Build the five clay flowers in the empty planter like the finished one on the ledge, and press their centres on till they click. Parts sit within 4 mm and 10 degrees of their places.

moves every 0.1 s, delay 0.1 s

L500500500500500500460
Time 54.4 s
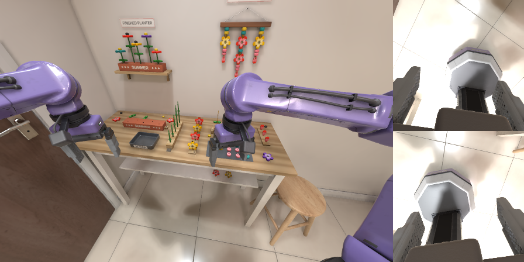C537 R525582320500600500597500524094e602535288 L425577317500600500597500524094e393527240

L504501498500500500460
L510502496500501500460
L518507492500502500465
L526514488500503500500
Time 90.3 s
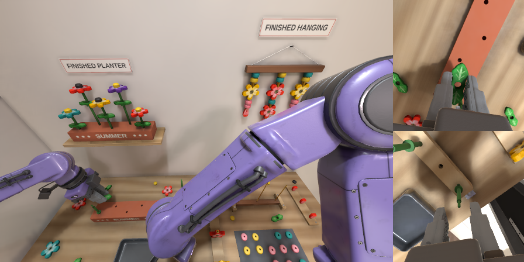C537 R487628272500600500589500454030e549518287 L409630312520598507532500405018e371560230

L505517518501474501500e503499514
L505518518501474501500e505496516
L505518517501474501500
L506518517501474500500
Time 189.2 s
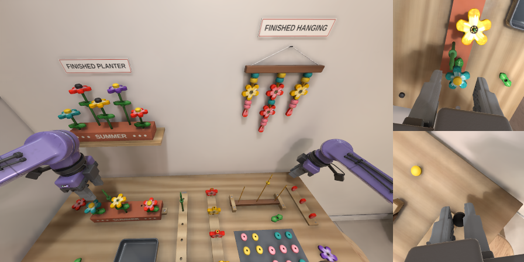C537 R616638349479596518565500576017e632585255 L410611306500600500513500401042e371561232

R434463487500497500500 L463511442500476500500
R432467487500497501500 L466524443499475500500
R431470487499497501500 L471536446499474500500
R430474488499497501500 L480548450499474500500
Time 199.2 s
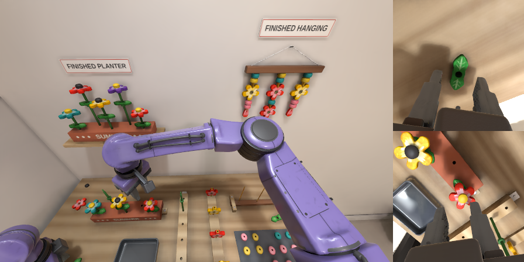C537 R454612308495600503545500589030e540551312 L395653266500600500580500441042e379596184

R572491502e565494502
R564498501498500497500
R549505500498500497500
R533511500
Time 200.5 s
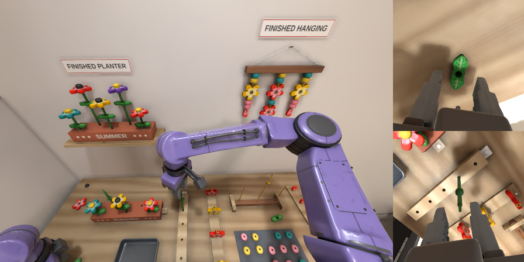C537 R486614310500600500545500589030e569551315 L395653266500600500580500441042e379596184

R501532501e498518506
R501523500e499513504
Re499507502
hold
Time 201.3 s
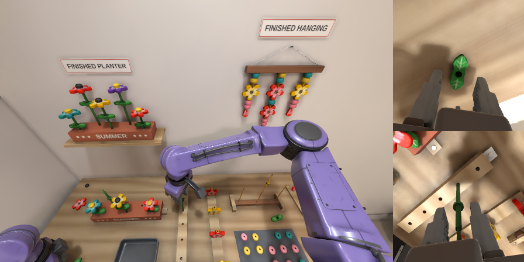C537 R486625310500600500545500589026e569558317 L395653266500600500580500441042e379595184

hold
R500499500
R500491500
R500481500
R499466500500499500500e501483494
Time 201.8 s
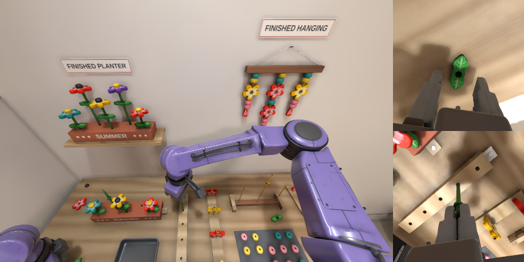C537 R486625310500600500546500589006e569557317 L395653266500600500580500441042e379596184

R497454500500497500500e499478492
R488445501500491500500e490477492
R476442502500485500500e477477493
R461446504500480500500e461481495
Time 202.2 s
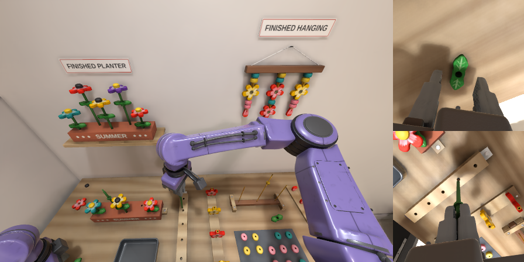C537 R485612310500600500543500590006e568551315 L394653266500600500580500441042e378595184

R449452504500477500500e449486495
R440462504500477500500e439491493
R434472503501477500500e433499491
R432488503501477501500e431509490
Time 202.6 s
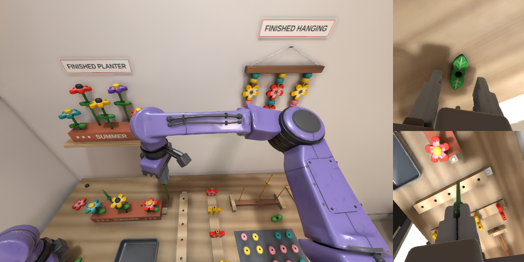C537 R471596311500600499521500598006e554546313 L395653266500600500580500441042e378595184

R433505502501477501500e432519489
R440524502500477501500e440528490
R449539503501478501500e450536493
R463549502500480501500
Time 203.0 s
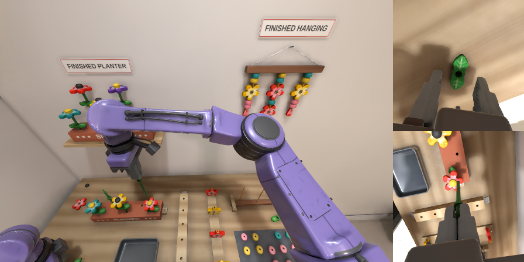C537 R450594312501600500496500600006e533550309 L395653266500600500580500441042e379595184

R476552501501482501500
R487546501500485501500
R494536501501489501500
R498522500500493501500
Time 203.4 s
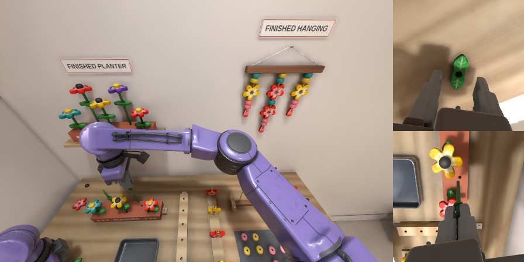C537 R440610312500600500475500597006e523561308 L395653266500600500580500441042e379595184

hold
hold
hold
hold
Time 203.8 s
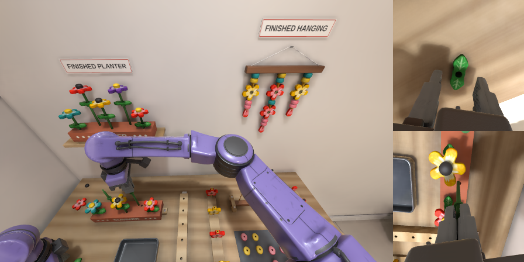C537 R439615312500600500469500595006e523564309 L395653266500600500580500441042e379596184

R502502502
R504503503
R506505503e504505504
R506506503e504505504
R504506502e503506503
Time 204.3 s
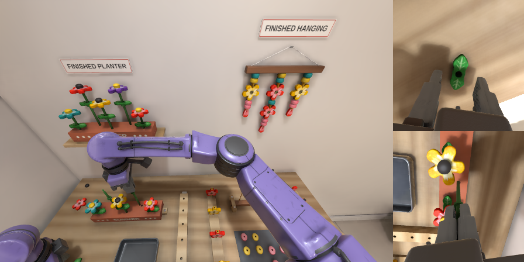C537 R440616313500600500469500595006e524564309 L395653266500600500580500441042e379596184

R502506501e501505502
R501508500
R500509500
R500508500
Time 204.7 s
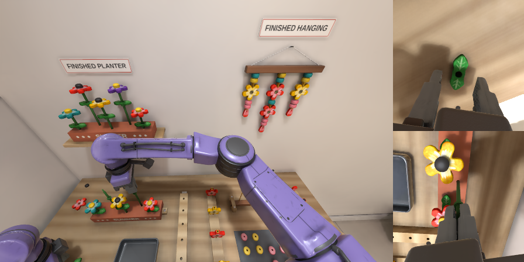C537 R441618313500600500469500595006e525566310 L395653266500600500580500441042e379595184

hold
hold
hold
hold
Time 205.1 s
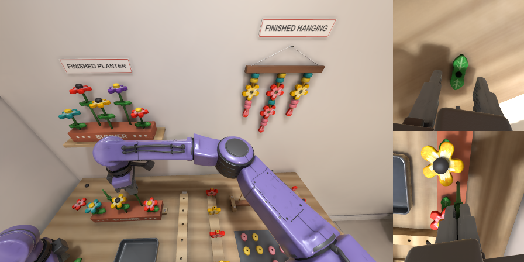C537 R441620313500600500469500595006e525567310 L395653266500600500580500441042e379596184

R501505500 L500505500
R501511500 L501511500
R501514500 L501516500
R500514500 L501518500
R500510500 L500515500
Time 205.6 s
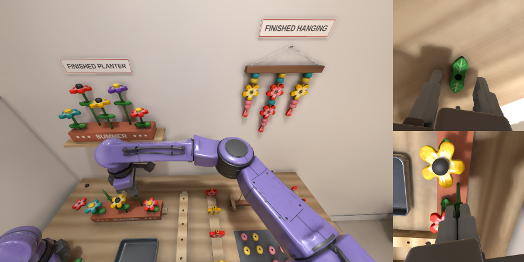C537 R441623313500600500469500595006e525568311 L395655266500600500580500441042e378596184

R500507500 L500511500
hold
hold
hold
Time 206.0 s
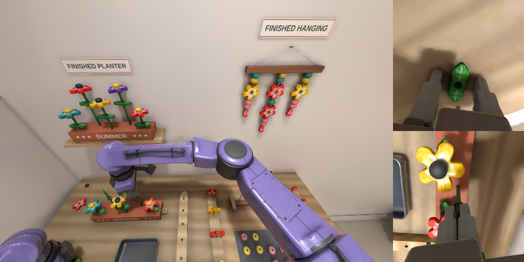C537 R441625313500600500469500595006e525569311 L395660266500600500580500441042e378596185

R500500500500500500520 L500500500500500500460
L500500500500500500460
L500500500500500500466
hold
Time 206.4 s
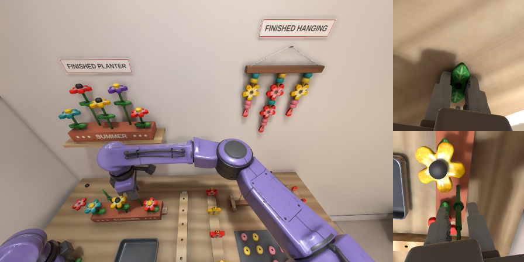C537 R441625313500600500469500595026e525570311 L395660266500600500580500441019e378596185

R500498500 L500498500
R500491500 L500492500500501500500
R500482500e500494499 L501483500500503500500
R501470500e499487498 L502470501500508500500
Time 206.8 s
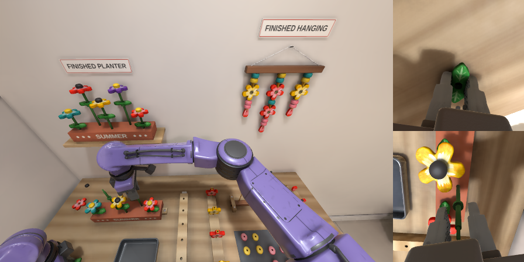C537 R441625313500600500469500595026e525569311 L395659266500600500580500440019e378596184

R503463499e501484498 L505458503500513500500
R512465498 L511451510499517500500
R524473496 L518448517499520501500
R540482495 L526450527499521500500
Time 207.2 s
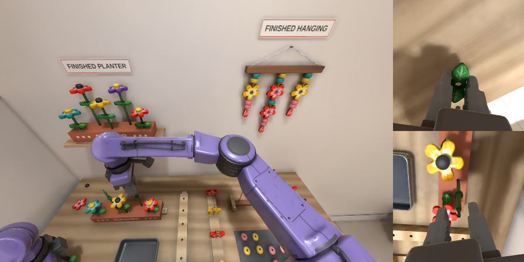C537 R442615313500600500469500595026e526565311 L396648268500600500573500432019e377594186

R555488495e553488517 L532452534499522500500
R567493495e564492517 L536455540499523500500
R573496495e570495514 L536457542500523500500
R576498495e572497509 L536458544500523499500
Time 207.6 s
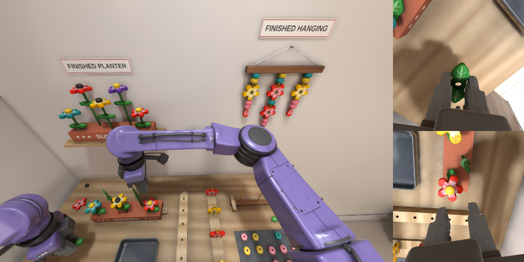C537 R456610312499600500469499595026e541560315 L405632277500600499555499416020e370582202

R576500496e573498503 L534459546500523499500
R576501496e574502498 L532461549501523499500
R577502497e574505492 L529464551501523499500
R577502497e574505485 L523471551501521499500
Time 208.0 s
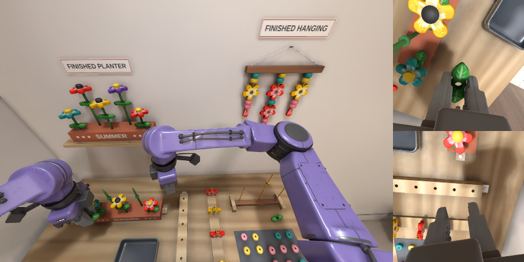C537 R480609311499600500469499595026e564560318 L415619292500600498531499405019e369565223

R577502497e574508479 L516478548501518500500
R576503497e573510472 L509488540502514500500
R576503497e573513465 L504495530502510500500
R576503497e570515458 L501499518
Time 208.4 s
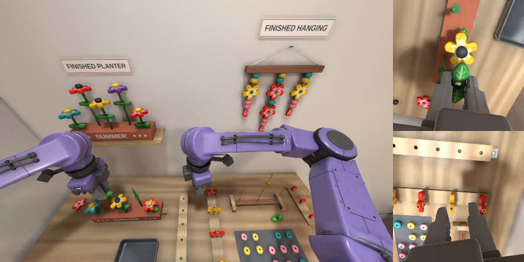C537 R504610311499600500469499595026e588562312 L421611307500600499510499401019e374556238

R576503497e566517451 L499500509501503500500
R576504497e563518443
R576504497e558519436
R576505497e552521430 L500500500
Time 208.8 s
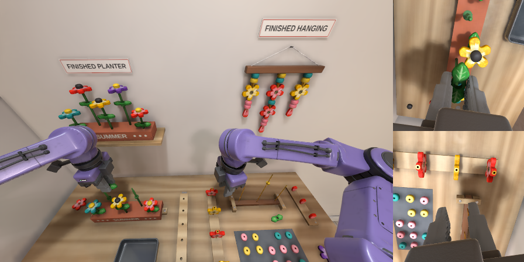C537 R528611311499600500469499595026e611568298 L421611312500600500505500400019e375555242

R576505497
R576506496
R576506496
R575509494
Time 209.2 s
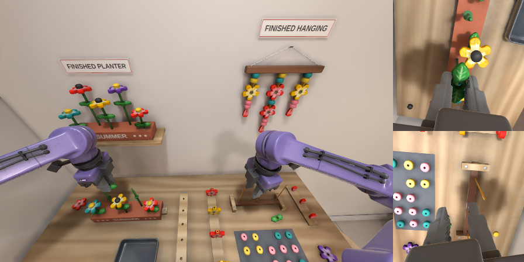C537 R552612310499600500469500595026e627574275 L421611312500600500505500400019e375555242

R572513493
R564522492
R553532492
R539546493
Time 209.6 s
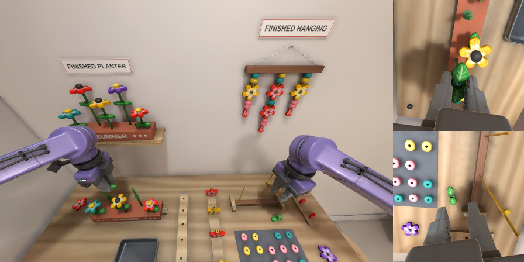C537 R575616309499600500469500595026e632582251 L421611312500600500505500400019e375555242

R526559494
R515568495
R508570496
R504565497
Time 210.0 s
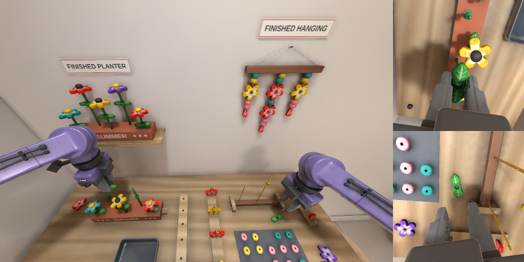C537 R585632307499600499469500595026e631589238 L421611312500600500505500400019e375555242

R502557498
R501543499
R500529499
R500516499
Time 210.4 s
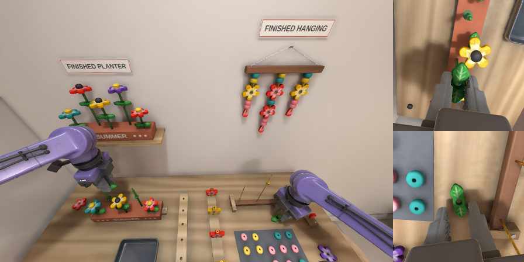C537 R586651307500600499469501595026e630593235 L421611312500600500505500400019e375555242

hold
hold
hold
hold
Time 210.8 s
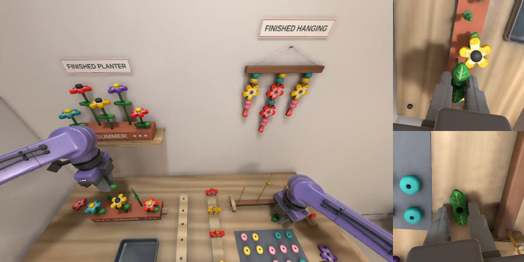C537 R586655306500600500469500595026e630593235 L421611312500600500505500400019e375555242

L491502499500500498500
L482503498500500497500
L477505498500499496500
L478506498
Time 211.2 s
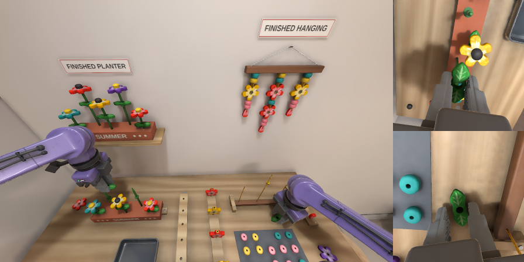C537 R586655306500600500469500595026e629593235 L419611312501600500505500400019e374556240

L486509499
L493512499
L498513500
L499513500
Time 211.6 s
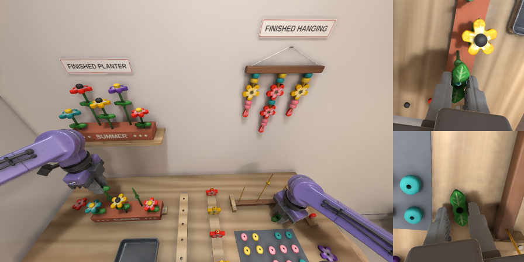C537 R587655306500600500469500595026e630593235 L414614311504600500506500400019e373559237

R500500500 L499512500
L500511500
L500508500
hold
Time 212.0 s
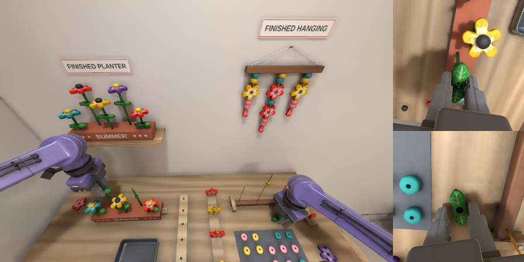C537 R587655306500600500469500595026e630593235 L414618311504600500506500400019e372560237

hold
hold
hold
L500500500
